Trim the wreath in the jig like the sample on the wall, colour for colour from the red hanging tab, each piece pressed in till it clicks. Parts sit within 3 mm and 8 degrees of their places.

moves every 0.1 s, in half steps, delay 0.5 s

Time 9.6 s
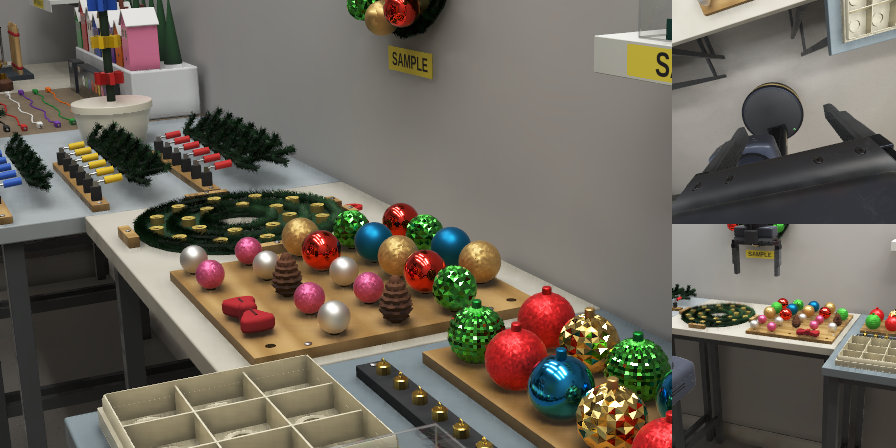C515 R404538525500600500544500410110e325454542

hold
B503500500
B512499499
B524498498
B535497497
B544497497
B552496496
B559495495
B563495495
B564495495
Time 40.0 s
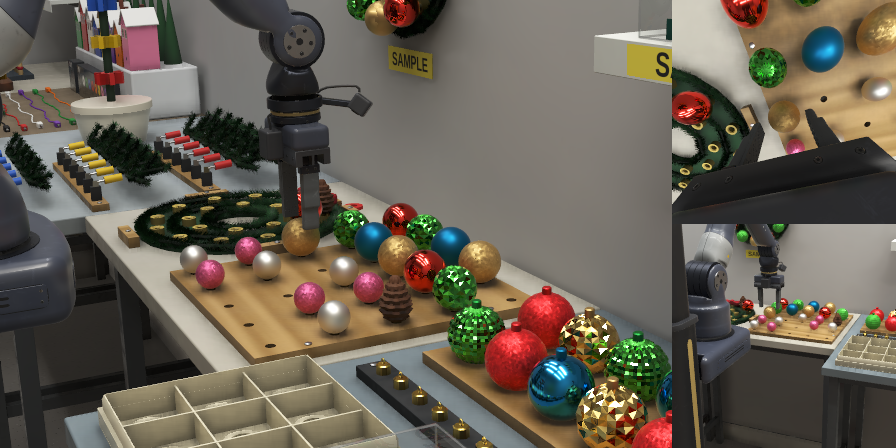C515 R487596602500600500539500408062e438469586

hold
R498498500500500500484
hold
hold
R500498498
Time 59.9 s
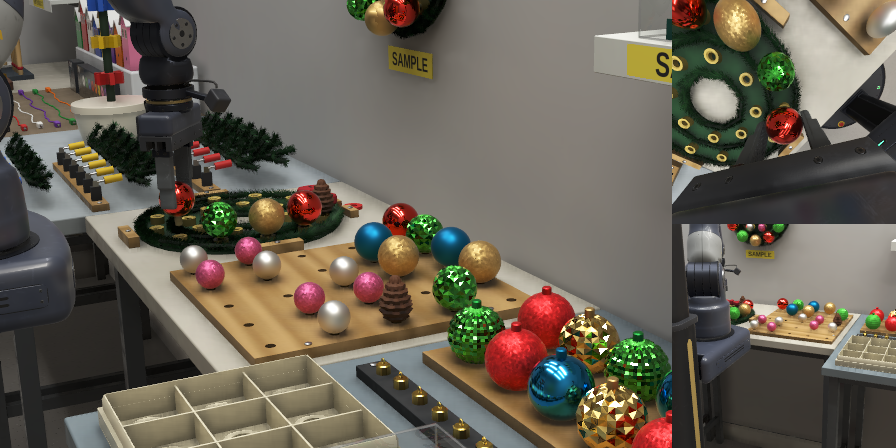C515 R443594629500600500475500403049e414461596

R500500500
R500492500
R500490498
hold
hold
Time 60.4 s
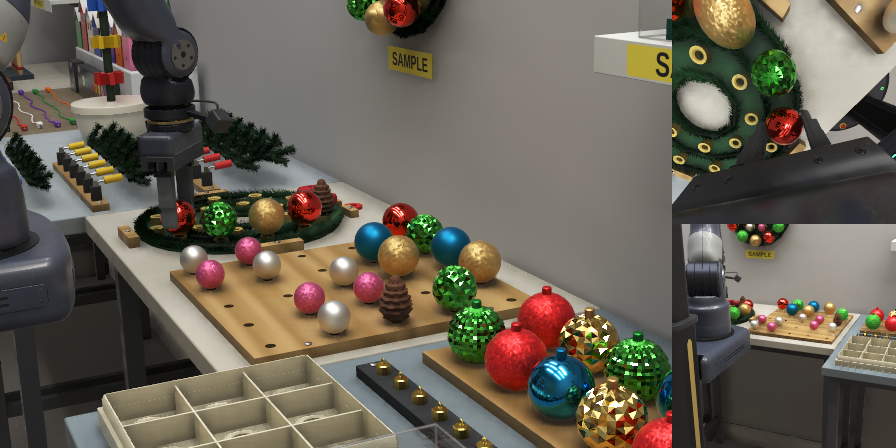C515 R443599629500600500475500403049e418464601

hold
R500500500
R500504500500500500508
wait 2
R500500498
R500496498
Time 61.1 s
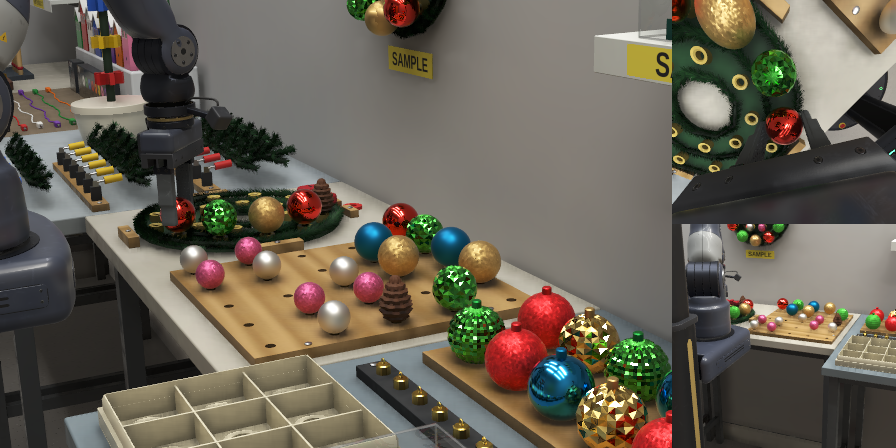C515 R443598629500600500475500403049e417464601

R500480498
R503460495
R524450482
R547448465500498500500
R568460451500496500500
R579476444500496500505
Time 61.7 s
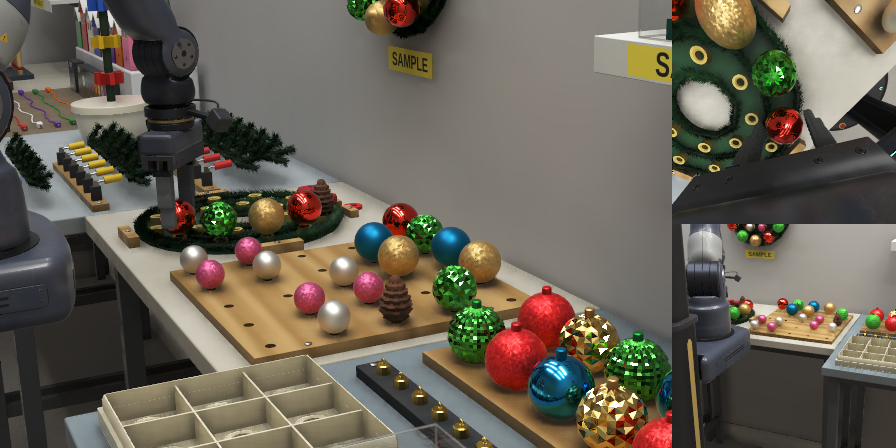C515 R443598629500600500475500403057e417463600

R582488439500496500500
R584494439500496498500
R584498441500496498500
R584500441498496500500
R586500439498496500500
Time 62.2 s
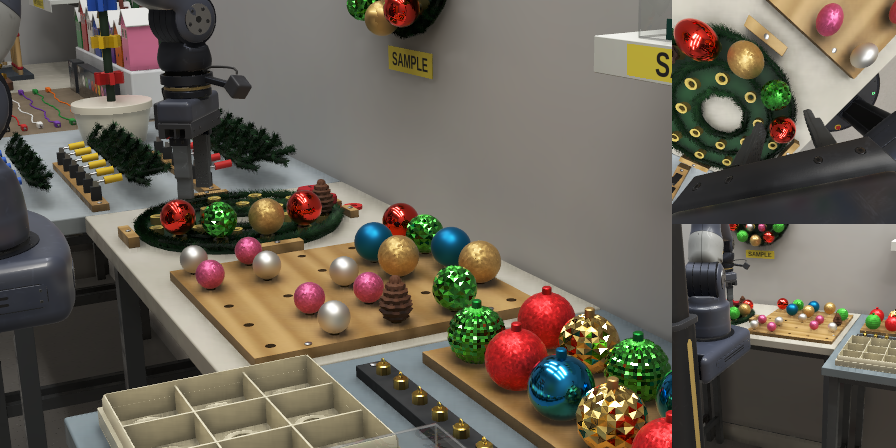C515 R453587623500600500476500403057e414460590

R586500439500496498500
R584500439500496498500
R584502439500496498500
R584502439500496498500
R582502441498496500500
